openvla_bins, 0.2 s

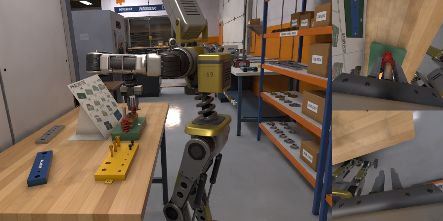R 50 -236 1679, 4 97 25, 14 -26 96, 18. L -177 -13 1369, 5 97 25, 100 -3 -8, 30. Base. Camera 1283, -4 -97 -25

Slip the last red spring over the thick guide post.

128 128 128 128 128 128 43 128 134 130 128 128 128 0 128 128 128
